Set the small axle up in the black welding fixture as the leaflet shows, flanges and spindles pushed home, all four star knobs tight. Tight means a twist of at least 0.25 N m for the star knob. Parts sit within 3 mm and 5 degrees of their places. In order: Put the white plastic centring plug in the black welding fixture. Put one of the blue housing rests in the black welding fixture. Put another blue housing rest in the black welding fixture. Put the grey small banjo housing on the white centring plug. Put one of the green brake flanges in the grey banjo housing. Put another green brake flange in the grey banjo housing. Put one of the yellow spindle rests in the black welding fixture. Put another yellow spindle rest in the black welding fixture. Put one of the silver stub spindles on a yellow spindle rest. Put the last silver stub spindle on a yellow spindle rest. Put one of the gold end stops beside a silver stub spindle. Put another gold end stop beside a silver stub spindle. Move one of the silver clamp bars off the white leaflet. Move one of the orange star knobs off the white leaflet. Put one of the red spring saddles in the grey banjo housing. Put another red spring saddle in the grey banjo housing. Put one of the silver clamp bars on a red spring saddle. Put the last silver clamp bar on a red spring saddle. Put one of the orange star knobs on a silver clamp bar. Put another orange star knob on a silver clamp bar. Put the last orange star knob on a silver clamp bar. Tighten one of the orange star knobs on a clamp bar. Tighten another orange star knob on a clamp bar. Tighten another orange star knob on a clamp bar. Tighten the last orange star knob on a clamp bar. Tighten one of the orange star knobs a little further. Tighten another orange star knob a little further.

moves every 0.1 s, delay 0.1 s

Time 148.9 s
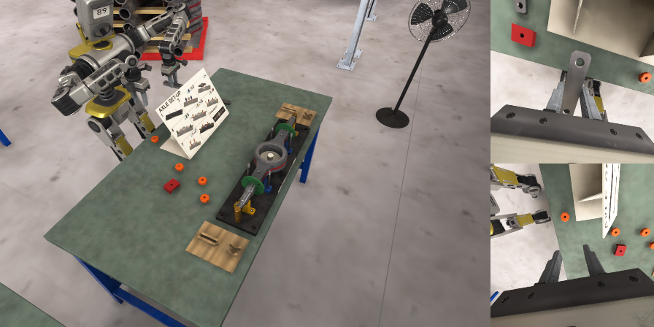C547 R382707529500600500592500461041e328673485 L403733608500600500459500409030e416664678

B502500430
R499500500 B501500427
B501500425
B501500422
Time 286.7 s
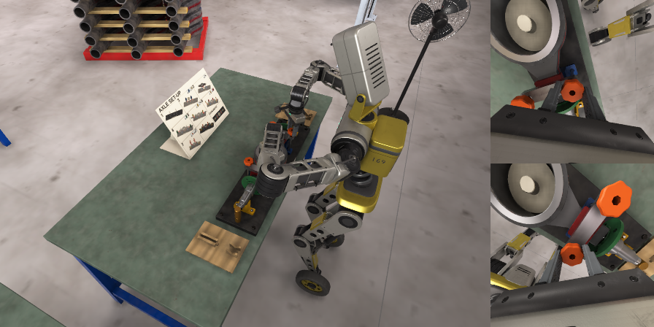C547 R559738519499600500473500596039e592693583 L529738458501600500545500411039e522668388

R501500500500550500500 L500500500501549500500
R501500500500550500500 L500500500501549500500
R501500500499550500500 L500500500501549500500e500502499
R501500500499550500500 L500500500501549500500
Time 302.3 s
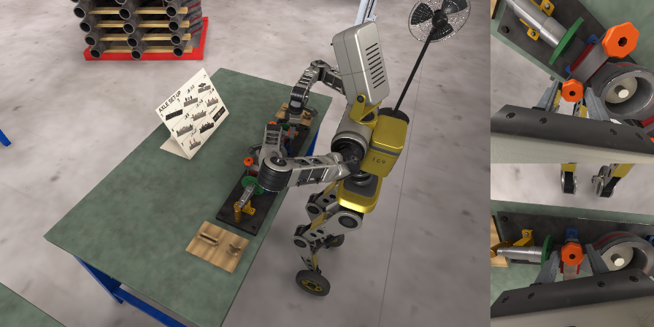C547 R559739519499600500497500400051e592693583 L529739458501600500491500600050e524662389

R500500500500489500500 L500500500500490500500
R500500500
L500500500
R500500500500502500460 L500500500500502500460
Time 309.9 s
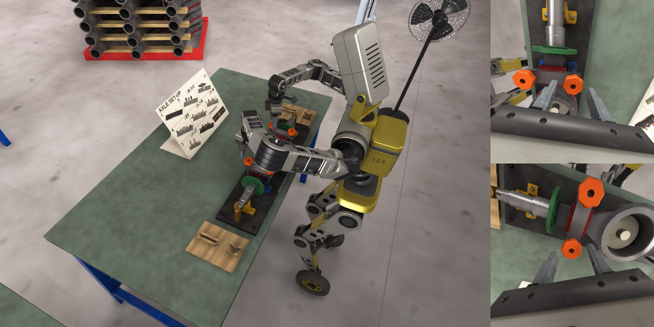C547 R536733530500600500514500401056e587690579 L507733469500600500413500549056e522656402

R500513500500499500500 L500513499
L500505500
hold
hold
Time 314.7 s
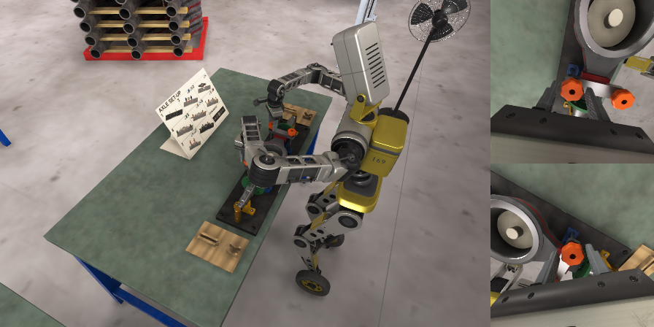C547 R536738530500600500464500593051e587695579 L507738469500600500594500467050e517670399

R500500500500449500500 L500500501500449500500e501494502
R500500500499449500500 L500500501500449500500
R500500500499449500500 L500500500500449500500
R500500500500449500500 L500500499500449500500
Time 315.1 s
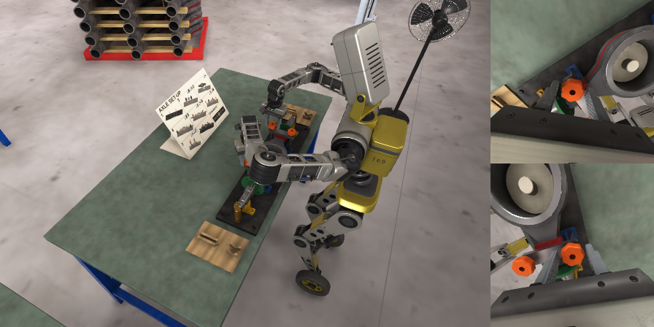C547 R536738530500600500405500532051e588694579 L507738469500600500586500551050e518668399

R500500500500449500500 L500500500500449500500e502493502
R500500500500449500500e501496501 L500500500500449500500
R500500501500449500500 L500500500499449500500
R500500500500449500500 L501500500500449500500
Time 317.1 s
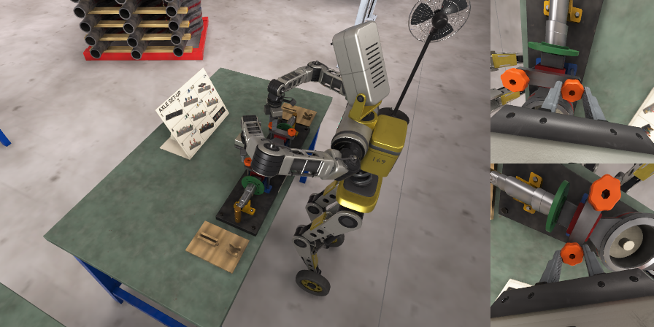C547 R536738530500600500514500401039e588693579 L507738469500600500417500555039e519662401

R500500499500551500500 L501500500500551499500
R500500499500551500500 L501500500500551500500
R500500499500551500500 L501500499500551500500
R500500499500551500500e500499500 L501500499499551499500
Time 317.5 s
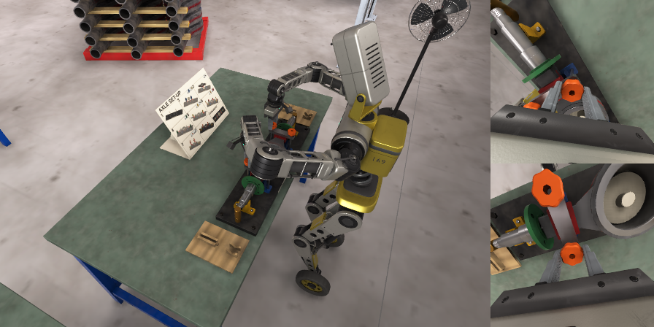C547 R536738530500600500441500419039e588693579 L507738469500600500478500598039e518664400

R500500499500551500500 L501500499499551500500
R500500499500551500500 L501500499499551500500
R500500499500551500500 L501500499499552500500e500502499
R500500499500551500500 L501500499499551500500
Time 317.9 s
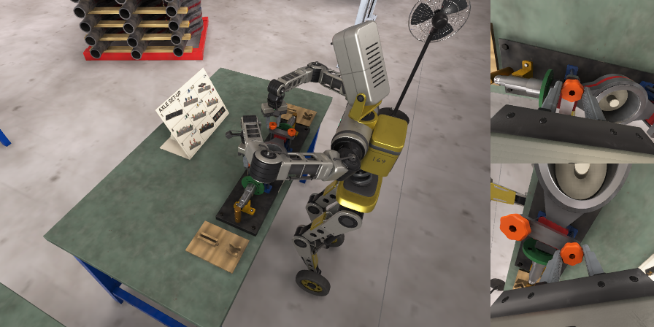C547 R536738530500600500401500484039e588693579 L507738469500600500553500585039e518667399

R500500499500551500500 L501500498499551500500
R500500499500551500500 L500500498499551500500
R500500499500551500500 L500500498499551500500e499503500
R500500499500552500500 L500500498499551500500
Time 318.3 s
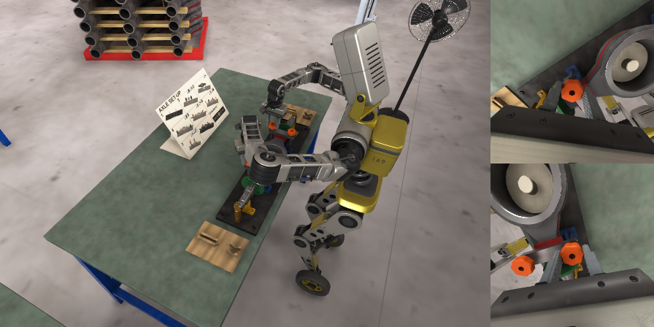C547 R536738530500600500419500558039e588694579 L507738469500600500597500523039e517669399

R500500499500552500500 L500500498499551500500
R500500499500551500500e500500500 L500500498499551500500
R500500499500551500500 L500500498499551500500
R500500499500551500500 L499500498499551501500e500501500
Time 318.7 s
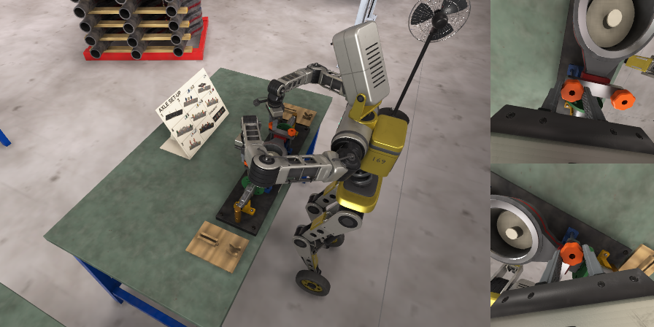C547 R536738530500600500483500599039e588695579 L507738469500600500585500448039e517671399

R500500499500551500500 L499500498500551501500
R500500499500551500500 L499500499500551500500
R500500499500551500500 L499500499500551501500
R500500499500551500500 L499500499500551501500e500501500
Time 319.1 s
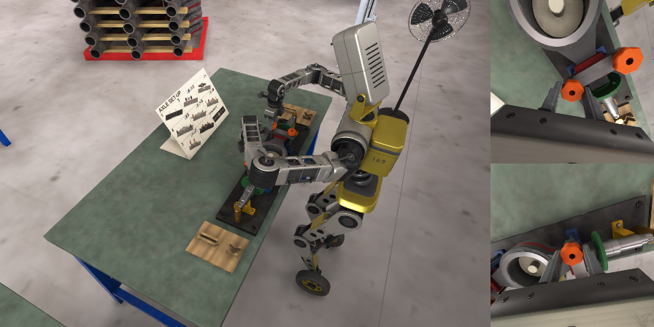C547 R536739530500600500557500582039e588696579 L507738469500600500524500403039e517672398

R500500499500551500500e500500500 L499500499500551500500
R500500499500551500500 L499500499500552500500
R500500499500551500500 L499500499500552500500
R500500499500551500500 L499500500500551500500
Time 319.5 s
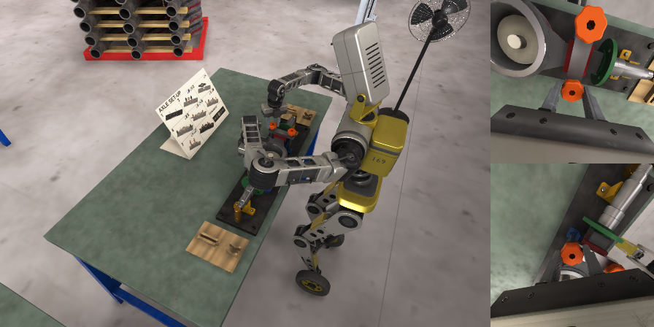C547 R536739530500600500598500518039e588696579 L507738469500600500448500414039e517673398

R500500499500547500500 L499500500500546500500e500500500
R500500499500522500500 L500500500500522500500
R500500499500493500511 L500500500500493500511
R500500499500470500500 L500500500500470500500
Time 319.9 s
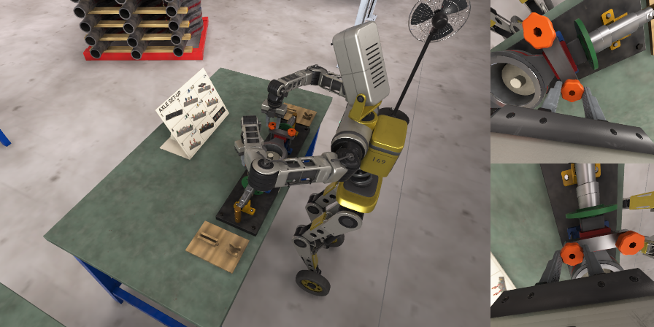C547 R536739530500600500592500460039e588697578 L507738469500600500409500458039e516674398

R500500500500455500500 L500500500500456500500
R500500501500450500500 L500500500500450500500
R500500501500449500500 L500500500500449500500e501494501
R500500500500449500500 L500500500500449500500
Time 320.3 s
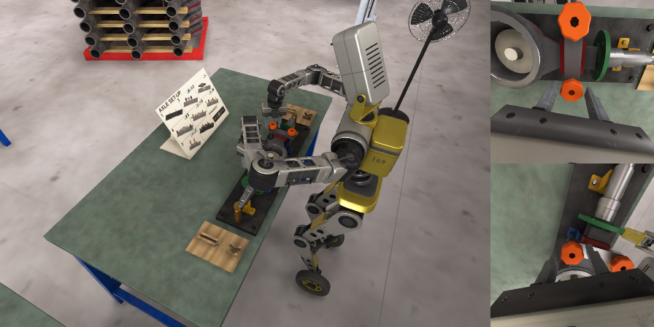C547 R536739530500600500598500518050e588697579 L507738469500600500448500414050e517674398

R500500500500449500500 L500500500500449500500
R500500500500449500500 L500500500500449500500
R500500500500449500500 L500500500500449501500
R500500500500449500500 L500500500500449501500e501495501
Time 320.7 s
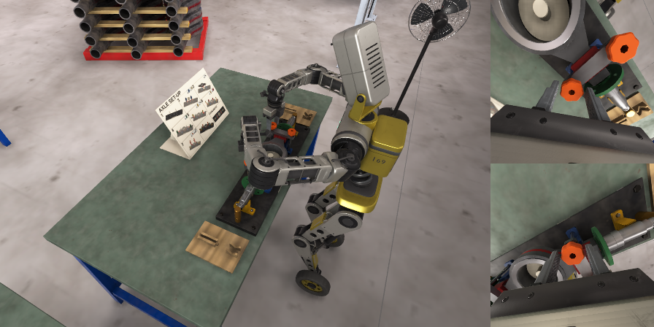C547 R536739530500600500557500582050e587696579 L507738469500600500523500403050e517672398

R500500500499449500500 L500500500500450500500
R500500500499449500500 L500500500500450500500
R500500500500449501500 L500500500500449500500e501494501
R500500500500449501500 L500500500500449500500
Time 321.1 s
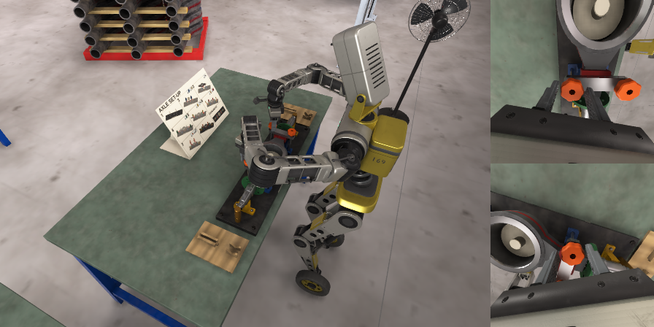C547 R536739530501600500483500599050e588695579 L507738469500600499584500446050e517671399

R500500500500449500500 L500500500500449500500
R500500500500449500500 L500500500500449501500
R500500500500449500500 L500500500500449501500e501494501
R500500501500449500500 L500500500500450500500
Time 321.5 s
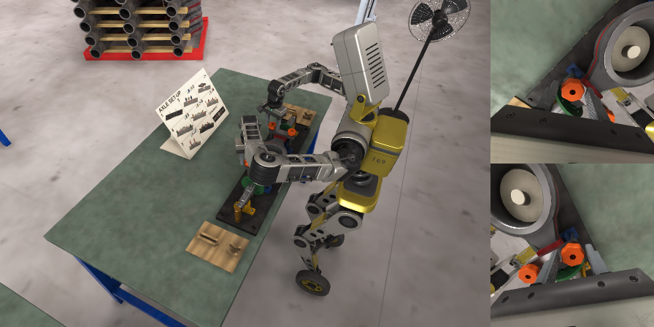C547 R536739529500600500419500558050e588694579 L507738469500600499598500522050e517669399

R500500501500449500500 L500500500500450500500
R500500500500449500500 L500500500500449500500
R500500500500449500500 L501500500500449500500e502493501
R500500500500449500500 L500500500500449501500
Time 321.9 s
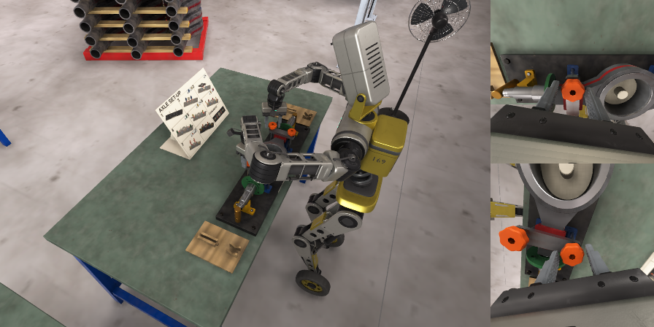C547 R536739530500600500401500484050e588694579 L507738469500600499555500584050e518667400

R500500500500449500500 L500500500500449501500
R500500500500449500500 L500500500500449500500
R500500500500449500500 L500500500500450500500e502493502
R500500500500449500500 L500500500500450500500
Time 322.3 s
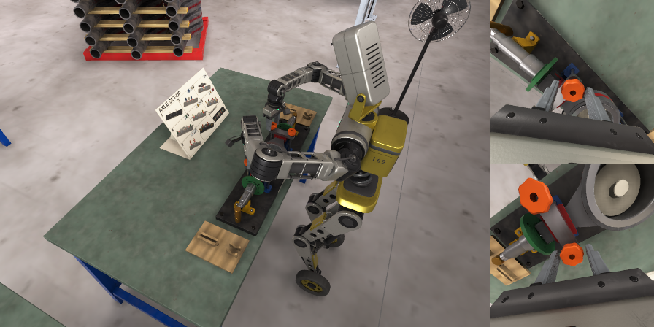C547 R536739530500600500441500419050e588693579 L507739469500600499480501598050e518665400

R500500500500449500500 L500500500500449500500
R499500500500449500500 L500500500500449500500
R500500500500452500500 L500500500500453500500e502492502
R500500500500470500500 L500500500500471500500
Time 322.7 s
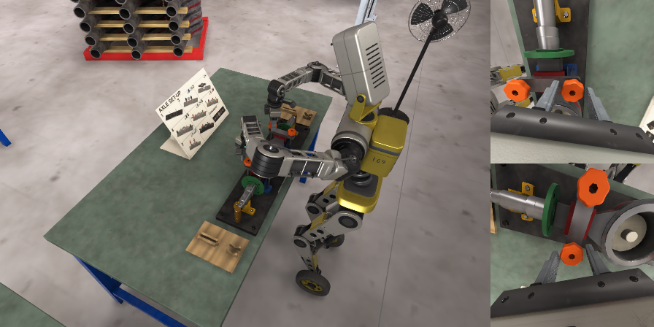C547 R536739530500600500515500401050e588693579 L507739469500600500418500557050e519662401

L500500500500490500500
L500500500
hold
R500500500500501500460 L500500500500501500460
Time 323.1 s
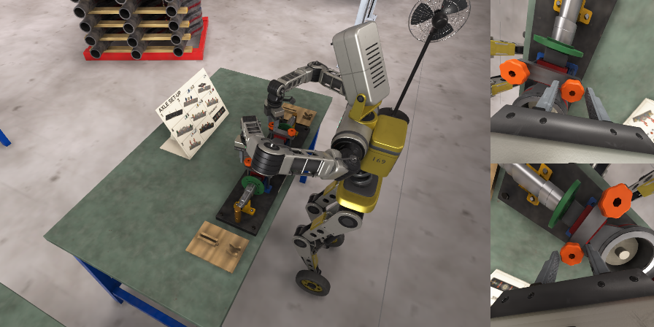C547 R536739530500600500540500408050e588693579 L507739469500600500406500533050e519661402

R500500500500508500460 L500500500500508500460
R500500500500517500460 L500500500500517500460
R500500499500532500490 L500500500500532500500
R500500499500545500490 L501500500500545500500
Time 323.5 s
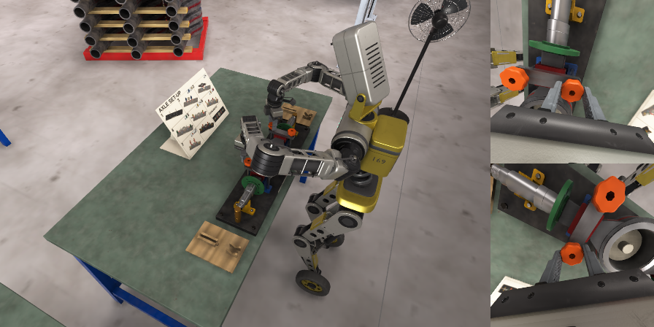C547 R536739530500600500522500402039e588693579 L507739469500600500414500550040e519661401

R500500499500550500490 L501500500501550500500
R501500499500551500500e500498501 L501500500501550500500e499504498
R500500499500551500500 L501500500501551500500
R500500499500551500500 L501500500501551500500
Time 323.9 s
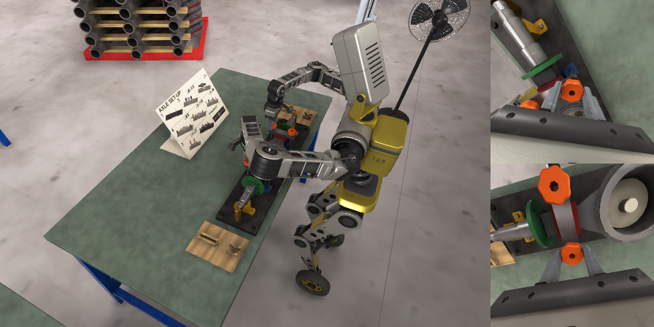C547 R536739530500600500449500414039e588693579 L507739469500600500471500596040e518664401

R500500499500551500500 L501500499501551500500
R500500499500551500500 L501500499501551500500
R500500499500551500500 L501500499501551499500e500504498
R500500499500551500500 L501500499501551499500
